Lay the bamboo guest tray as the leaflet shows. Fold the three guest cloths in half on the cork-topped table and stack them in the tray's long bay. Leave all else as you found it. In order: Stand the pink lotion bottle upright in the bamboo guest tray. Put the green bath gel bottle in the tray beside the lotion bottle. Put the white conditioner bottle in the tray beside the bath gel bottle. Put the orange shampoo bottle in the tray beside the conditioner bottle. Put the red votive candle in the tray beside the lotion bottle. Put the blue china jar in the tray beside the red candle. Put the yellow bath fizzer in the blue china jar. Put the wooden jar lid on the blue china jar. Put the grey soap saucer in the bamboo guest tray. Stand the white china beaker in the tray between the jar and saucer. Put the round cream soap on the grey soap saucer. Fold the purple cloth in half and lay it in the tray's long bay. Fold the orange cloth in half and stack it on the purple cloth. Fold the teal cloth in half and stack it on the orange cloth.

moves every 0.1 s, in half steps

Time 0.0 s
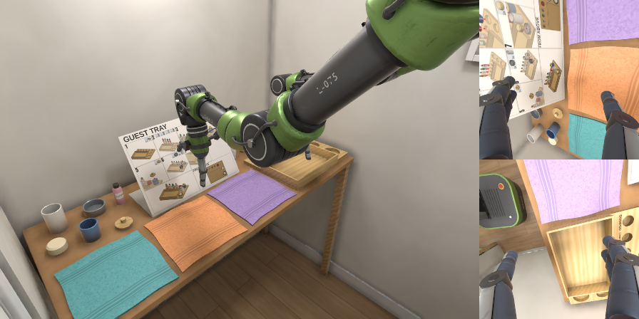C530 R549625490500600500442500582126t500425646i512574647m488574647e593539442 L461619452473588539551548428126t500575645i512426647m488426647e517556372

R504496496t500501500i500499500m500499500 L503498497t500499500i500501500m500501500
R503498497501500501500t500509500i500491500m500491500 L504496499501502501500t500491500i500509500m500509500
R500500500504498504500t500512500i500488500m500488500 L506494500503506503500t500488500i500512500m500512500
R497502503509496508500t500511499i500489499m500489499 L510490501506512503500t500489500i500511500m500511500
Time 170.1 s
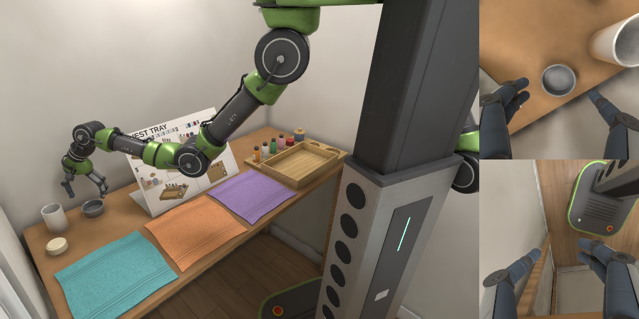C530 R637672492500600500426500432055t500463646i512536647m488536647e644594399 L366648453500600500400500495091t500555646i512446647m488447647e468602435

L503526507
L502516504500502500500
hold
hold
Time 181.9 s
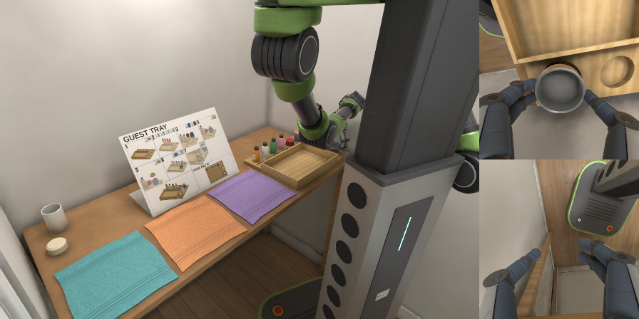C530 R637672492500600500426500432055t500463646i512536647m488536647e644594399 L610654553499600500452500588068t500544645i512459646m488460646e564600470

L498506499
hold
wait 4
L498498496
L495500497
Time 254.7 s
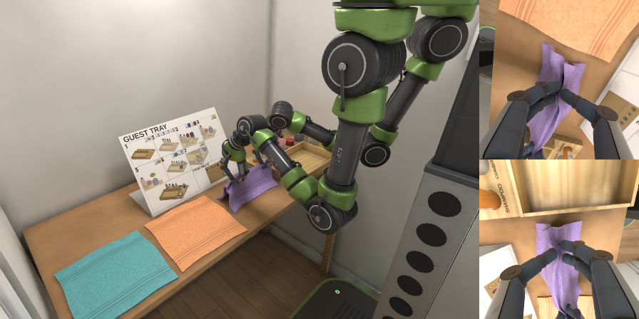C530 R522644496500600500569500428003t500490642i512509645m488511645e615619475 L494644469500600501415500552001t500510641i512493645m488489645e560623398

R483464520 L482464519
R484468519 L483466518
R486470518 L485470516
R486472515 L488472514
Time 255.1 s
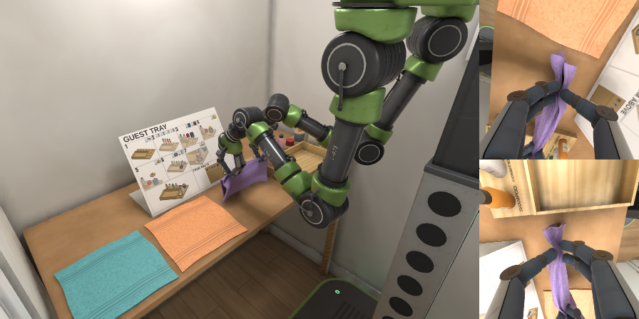C530 R519639500500600500569500428003t500490642i512509645m488511645e611618476 L491639472500600501415500552001t500510641i512493645m488489645e555622403

R490476513 L488476511
R491478512 L490478510
R494482509 L492482509
R494484509 L493484508
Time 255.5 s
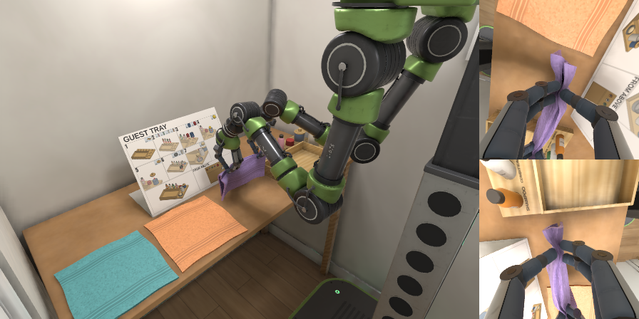C530 R517636501500600500569500428003t500490642i512509645m488511645e607617477 L489636474500600501415500552001t500510641i512493645m488489645e553622406

hold
hold
hold
L502498499
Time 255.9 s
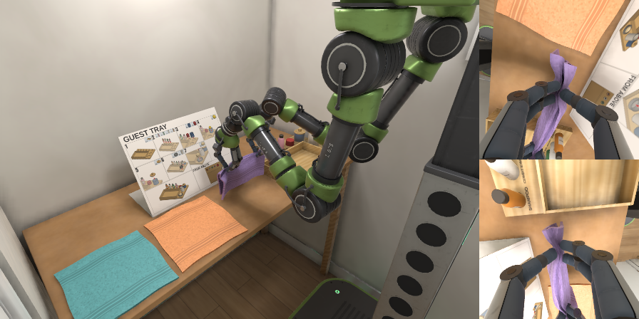C530 R516635502500600500569500428003t500490642i512509645m488511645e606616478 L488635475500600501415500552001t500510641i512493645m488489645e552622407

hold
hold
hold
hold
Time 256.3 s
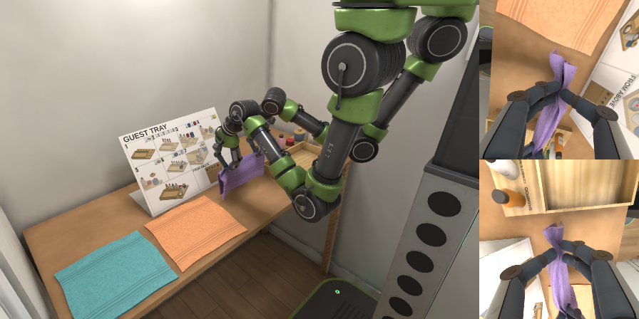C530 R516635502500600500569500428003t500490642i512509645m488511645e606616478 L488635475500600501415500552001t500510641i512493645m488489645e552622407

hold
hold
hold
hold
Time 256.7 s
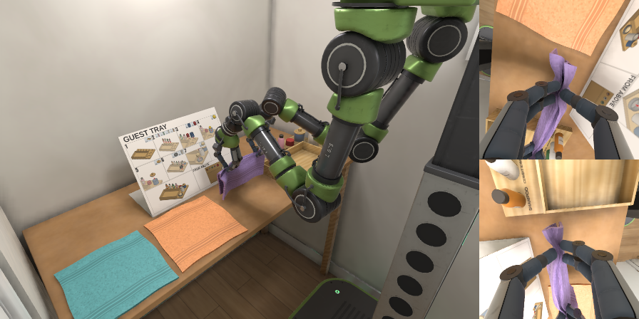C530 R516635502500600500569500428003t500490642i512509645m488511645e606616478 L488635475500600501415500552001t500510641i512493645m488489645e552622407

hold
hold
hold
hold
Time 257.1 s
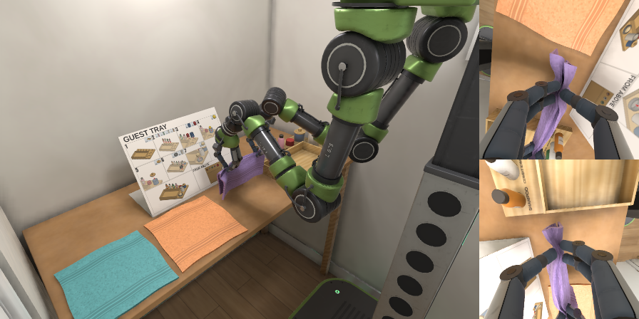C530 R516635502500600500569500428003t500490642i512509645m488511645e606616478 L488635475500600501415500552001t500510641i512493645m488489645e552622407

hold
hold
hold
hold
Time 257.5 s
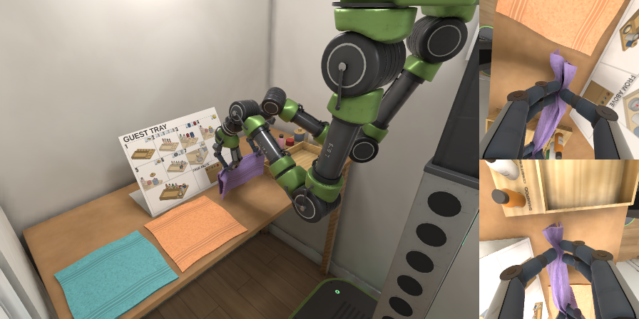C530 R516635502500600500569500428003t500490642i512509645m488511645e606616478 L488635475500600501415500552001t500510641i512493645m488489645e552622407

hold
hold
hold
hold
hold
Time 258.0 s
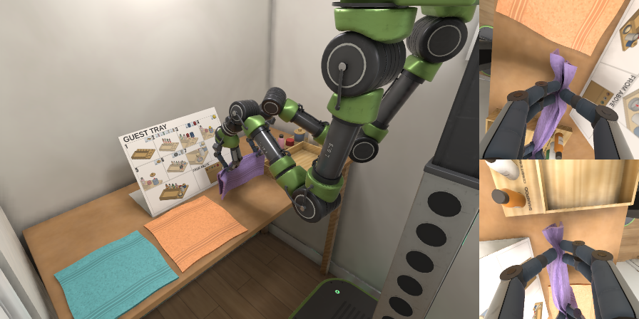C530 R516635502500600500569500428003t500490642i512509645m488511645e606616478 L488635475500600501415500552001t500510641i512493645m488489645e552622407

hold
hold
hold
hold
R506504495 L505504496
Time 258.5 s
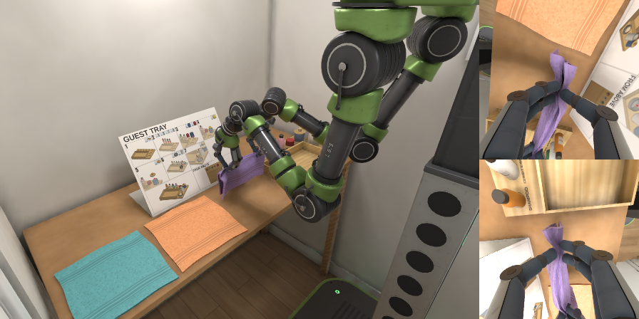C530 R516635502500600500569500428003t500490642i512509645m488511645e606616478 L488635475500600501415500552001t500510641i512493645m488489645e552622407

R510510493 L510510493
R513516488 L512516489
R515518486502498499500 L515518486
R515522484 L518520484
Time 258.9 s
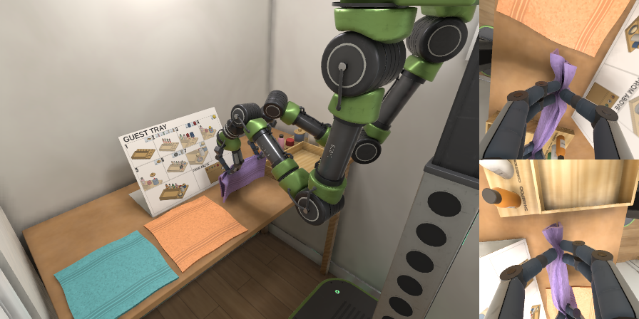C530 R518637501500600500569500428003t500490642i512509645m488511645e608617477 L490637474500600501415500552001t500510641i512493645m488489645e553622405

R518524481 L520524483
R520526480501500502500 L521526482501502502500
R522526479502500503500 L524528479m500516493
R524528475504500505500 L526528478502502503500
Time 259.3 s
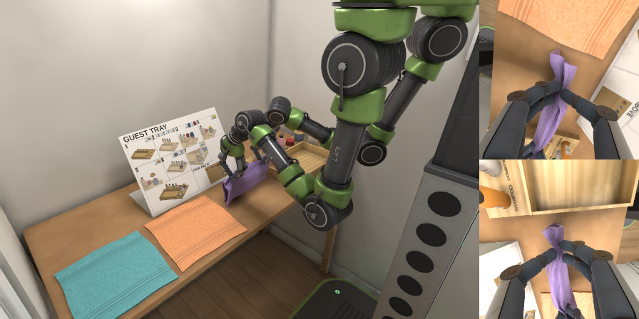C530 R521642497499600501570501428003t500490642i512509645m488511645e613618476 L493642470499600501415499553001t500510641i512493645m488489645e558623400

R525528474506500505500 L528528477504500505500
R526526475506500505500 L526526475505500506500t500483492
R526524475508500507500 L526524475508500507500
R526526475506500508500 L525524474508500507500
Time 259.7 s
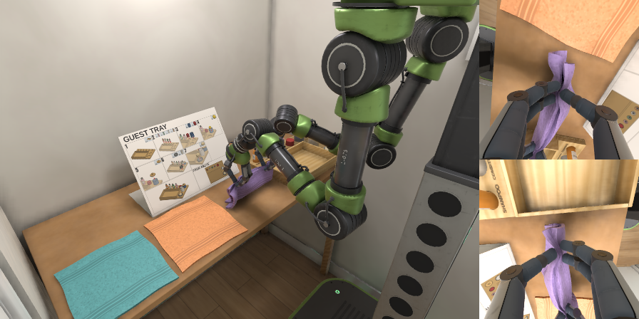C530 R525647493496600505569506428003t500489642i512509645m488510645e620620474 L497647467496600504415495553001t500509642i512493645m488489645e564623393

R526526475508498507500 L525524474509500508500m500517493
R526526475508498507500 L526524475507500510500i500517492
R528524474508500507500 L528526474506500508500
R527526472506500508500 L528526474508500507500t500482491
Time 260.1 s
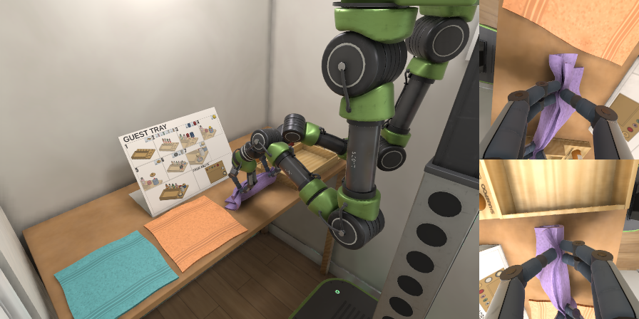C530 R529651489492599509569512429003t500489642i512509645m488510645e627622473 L501651462492599508415489552001t500510642i512494645m488489645e570622384

R527526472506500508500 L527526472508500507500m500517492
R526526475508500507500i500483492 L525526474508500507500i500517491
R526524475508500507500 L525524474508500507500
R526524475508500507500 L526524475508500507500
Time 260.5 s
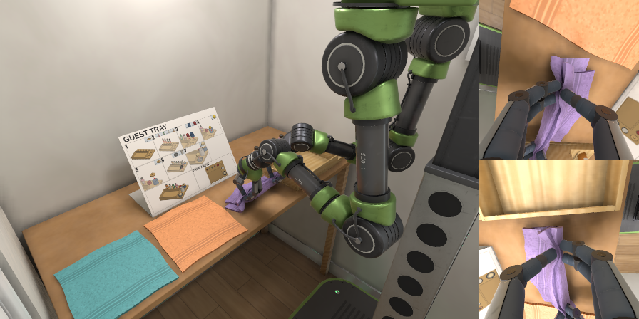C530 R533655485488598513569517429003t500489642i512509645m488510645e634623472 L505655458488599512416483552001t500510642i512494645m488490645e577619376

R526524475508500507500 L526524475508500507500
R523522478506500508500 L525522476508500507500
R522520479505498506500 L522520479506500508500
R518518481505498506500 L518516481505500506500
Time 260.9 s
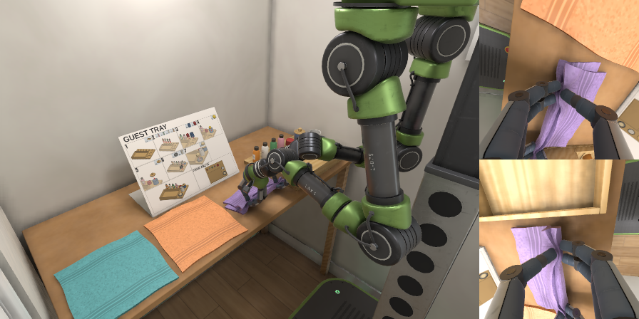C530 R536659481484597516568523430003t500489642i512509645m488510645e640623472 L508659455484597516417478551001t500510642i512494645m488490645e581616368

R518516484505500504500 L518516484504500505500
R515514486505500504500 L515514486504500505500
R512510489 L512512489
Ri500483492
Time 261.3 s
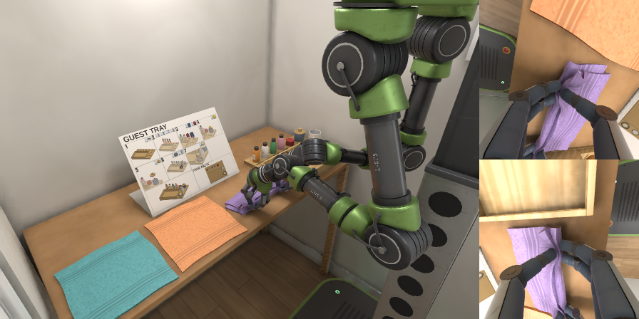C530 R538661479483597519568526431003t500489642i512508645m488510645e644623473 L510661453482597518417475550001t500510642i512494645m488490645e584614363

R505502496501500502500 L505502496503500500500
hold
L502500499
L502500499500500500500
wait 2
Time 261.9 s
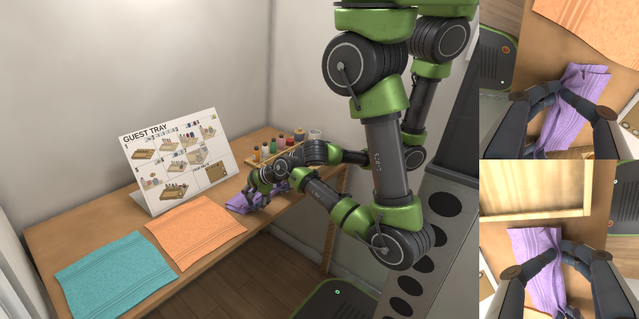C530 R538661479482597519567526431003t500489643i512508645m488510645e644623473 L511661452482597519417475550001t500510642i512494645m488490645e584613362

R498494504499500498500 L498494504
R495488506 L495488506499500498500
R491482512498500497500 L490482510498500497500
R488478514496500495500 L488478514495500496500
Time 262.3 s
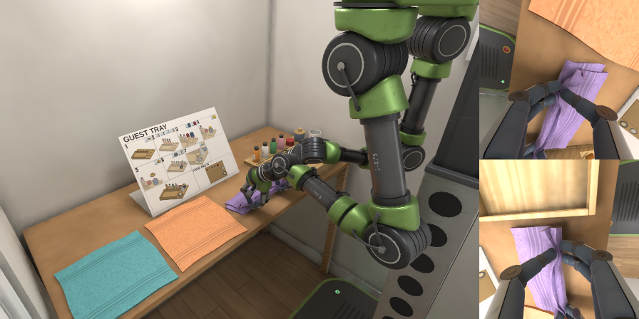C530 R537660480483597518568525431003t500489643i512508645m488510645e643623473 L510660453483597518417476550001t500510642i512494645m488490645e584614364

R485474516495500496500 L485474516495500496500
R483470518495500496500 L484470519494498495500
R483466520494500495500 L482466519494498495500
R480464523492500493500 L480462523492498493500
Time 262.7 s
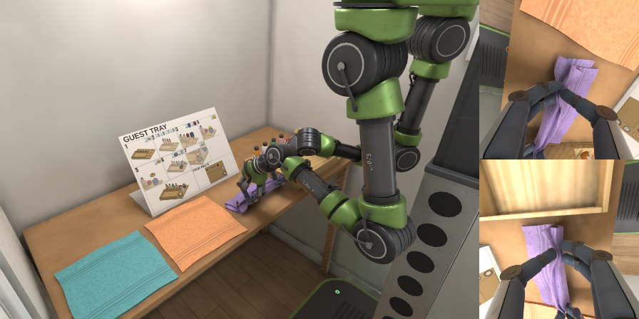C530 R535655483486598515568520430003t500489642i512508645m488510645e639623472 L507655456486598514416480551001t500510642i512494645m488490645e580617370

R478460524492500493500 L478460524492500493500
R475458526492500493500 L475456526492500493500
R474454529492500493500 L473454528491500492500
R471450532491500492500 L471450532491500492500
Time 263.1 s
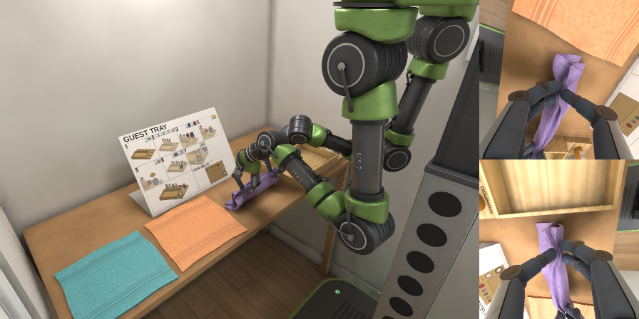C530 R530648488490599510569514429003t500489642i512509645m488510645e631622472 L502648461490599510415486551001t500510642i512494645m488490645e574620379

R472444533491500492500 L472446533490500490500
R472440536490502490500 L475442536490500490500
R479438538491502492500 L479438538491500492500
R486436541491504492500 L486434541491500492500
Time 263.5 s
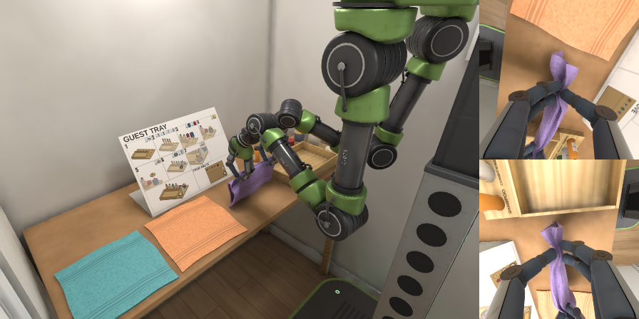C530 R526639494495600505569507428003t500489642i512509645m488510645e620621473 L498639467495600504415494552000t500510642i512495645m488490645e564623392

R496434541492504493500m500484493 L494432542492500493500
R504434542494506495500 L505434544494500495500
R515440546496506495500 L515440546496502495500
R526448551496508495500 L526448551496502495500
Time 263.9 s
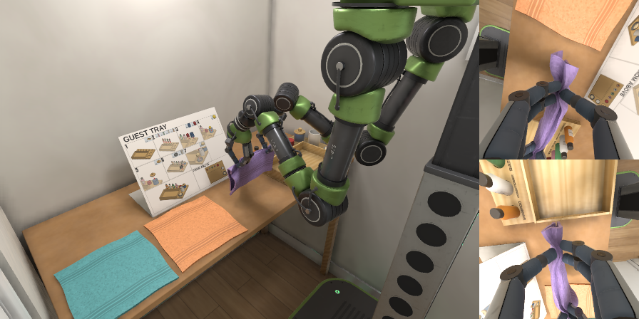C530 R526629501499600501567502425003t500489642i512509645m488510645e612618476 L499629474499600501415498553000t500509642i512495645m488490645e555622404

R536462555498510497500 L536462555498502497500
R545476556499510498500 L545474556499502498500
R552488559500510500500 L550488557500502500500
R555494556501510502500 L553494558501502502500
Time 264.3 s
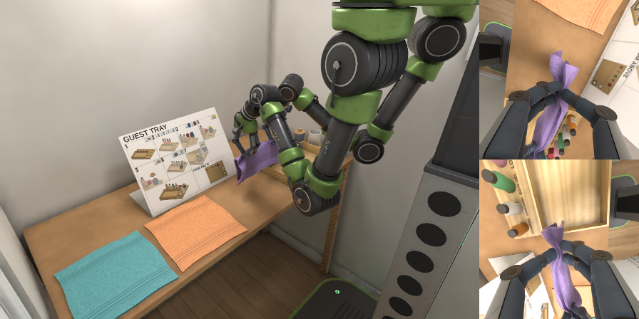C530 R533625510500600500562501422003t500489642i512509645m488510645e613618479 L506625483499600500416500554000t500509642i512495645m488490645e553621412

R555498556501510502500 L555498556501502502500
R555500556503510500500 L555500556501504502500
R555500556503510500500 L555500556
R555500556503510500500 L555500556503502500500
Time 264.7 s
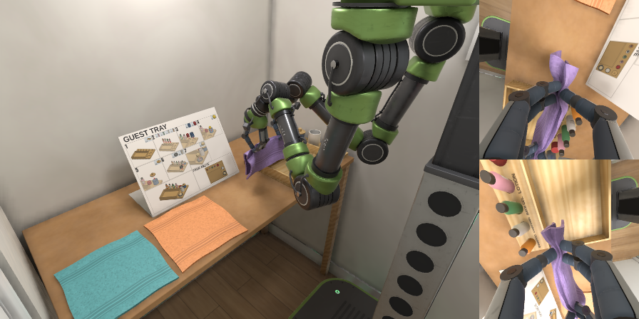C530 R542625520499600501558502418003t500489642i512509645m488510645e618620480 L514625493499600500417499555000t500509642i512495645m488490645e553620417

R555500556501510502500 L555500556503502500500
R555500556501510502500 L555500556503502500500
R555500556501510502500t500519491 L556500555
R555500556503510500500 L554500555501502502500
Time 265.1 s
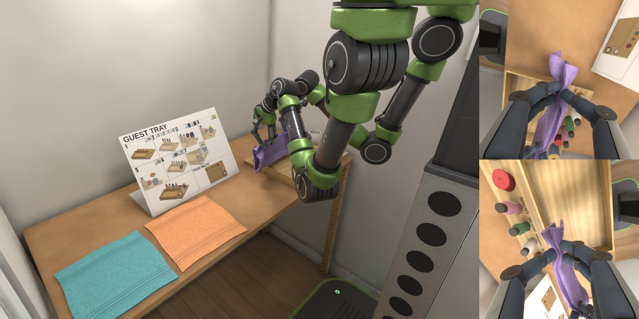C530 R551625529498600502553502415002t500490642i512508645m488510645e623621481 L523625503498600501417498556000t500509642i512495645m488490645e555619422

R552500553503510500500 L552500553501502502500
R551500552503508500500t500519490 L550502550501504502500
R549500548501508502500 L548500547
R546500545501508502500 L545500544503502500500
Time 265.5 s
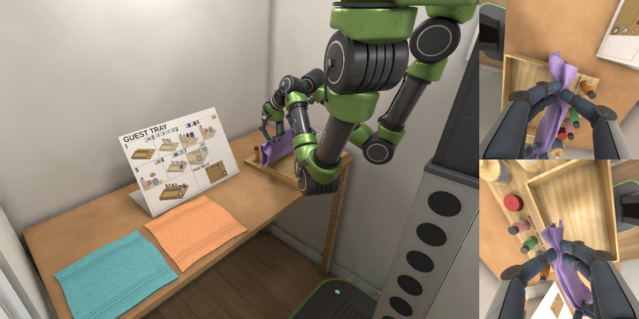C530 R559625538497600502549503413002t500490642i512508645m488510645e626621482 L531626511497600502418497557000t500509642i512495645m488490645e557617427

R541500542501508502500 L541498542
R539500538503508500500 L539500538503502500500
R536500535 L535500536
R534500532502506499500 L531500532501502502500
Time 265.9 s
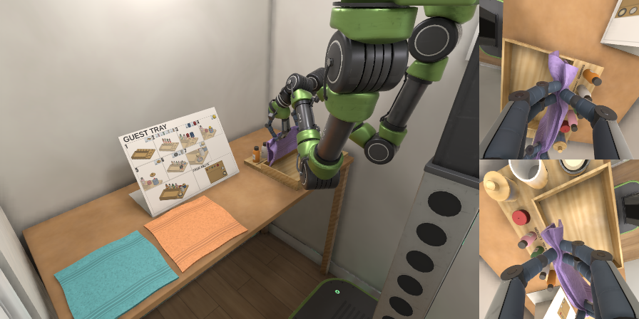C530 R565626544497600503546504411002t500490642i512508645m488510645e628622482 L537626518497600503419496558000t500509642i512495645m488490645e558616432

R530498530500506500500 L529500528
R526498525 L525498524
R521498522501504502500 L523500520
R519500518 L520500517
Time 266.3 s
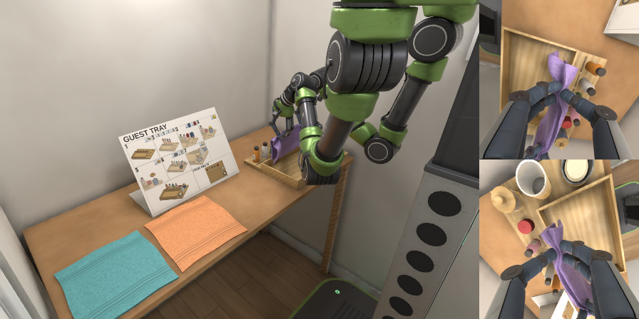C530 R569626549497600503544504410002t500490642i512508645m488510645e629622483 L542626522497600503419496558000t500509642i512495645m488490645e560614435

R516500515503504500500 L516500515
R514498512 L513498510503502500500
R510498507 L508498507
hold
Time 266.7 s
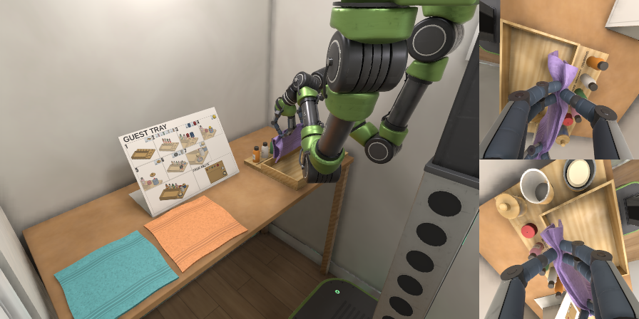C530 R571626551497600504542505410002t500490642i512508645m488510645e630622483 L544626525497600504419495559000t500509642i512495645m488490645e561614437

L502498499500500500500
hold
hold
hold
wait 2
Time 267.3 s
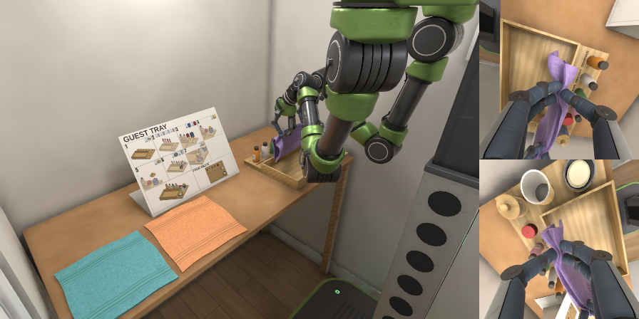C530 R571626551497600504542505410002t500490642i512508645m488510645e630622483 L544626525497600503419495559000t500509642i512495645m488490645e561613437

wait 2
R497504500 L497506500
R496512501 L494512502500504500500
R492518503 L491518504
R492522506498500501500 L491522504501506502500
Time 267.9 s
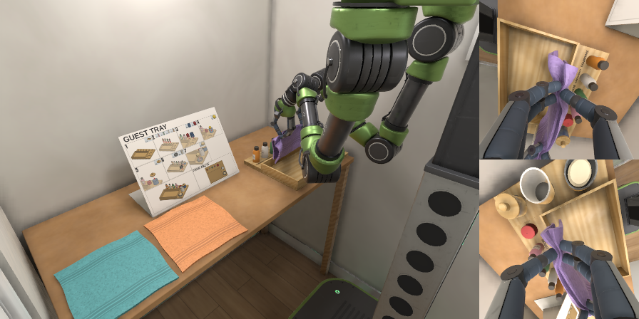C530 R571627552497600504542505410002t500490642i512508645m488510645e630622483 L543628525497600503420495560000t500509642i512495645m488490645e561614437

R490526507 L491526504501508502500
R491530504 L492532503501508502500
R496534501501500502500 L496536501501508502500
R501538494502500503500 L501538494502506503500
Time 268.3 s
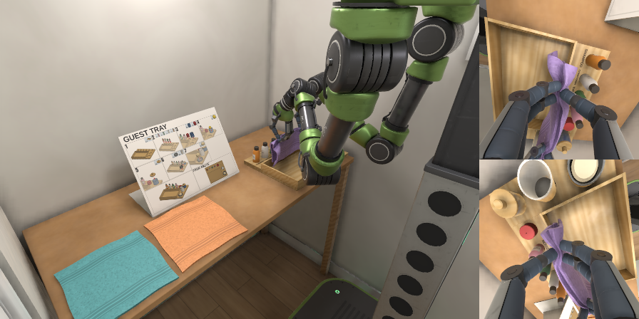C530 R569632553496600503542505410002t500490642i512508645m488510645e631622482 L542633526496600504423495563000t500509642i512495645m488491645e560614435

R507538490 L507536490504506502500
R512536483505498504500 L512536483505504504500
R516534481505498504500 L516534481
R519534478505498504500 L519534478504502505500
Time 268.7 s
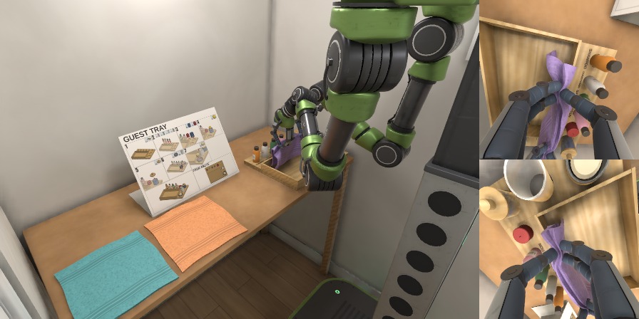C530 R571639551495600505543507410002t500490642i512508645m488510645e636623477 L543639525495600506424492565000t500509642i512495645m488491645e561617430

R520532477505498504500i500483492 L520532477504502505500
R522530476506498505500 L522530476505502506500
R524528475506496505500 L522528476506502505500
R524528475506496505500 L522528473506500505500
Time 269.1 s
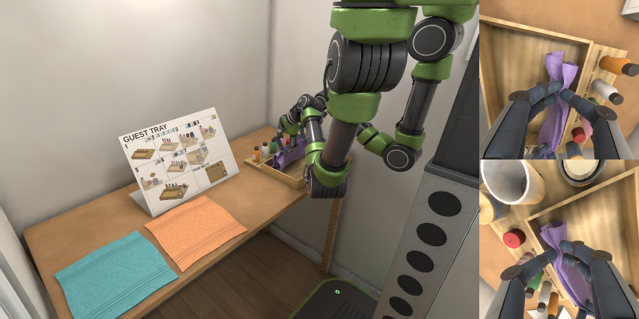C530 R574644548492599508544511411002t500490642i512508645m488510645e643623471 L547644521492599508425488565000t500509642i512495645m488491645e562619424

R524528475506496505500 L522528473506500505500
R524528475506498505500 L522528473506500505500
R524528475506498505500 L522528473505502506500
R524528475506498505500 L524528475505502506500
